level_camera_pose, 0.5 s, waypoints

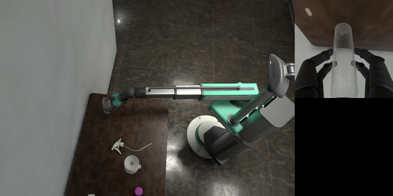R -204 1563 678, -71 69 -11, 16 0 -99, 45, tips 19 -31 146, 18 30 147, -18 26 146, -18 -26 146. Camera 1667, 6 90 43, 100 -6 0
R449891419429569489516500401045t500500500i500500500m500500500r500500500

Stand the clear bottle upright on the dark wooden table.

R449891419429569489516500401053t500495500i500505500m500504500r500495500
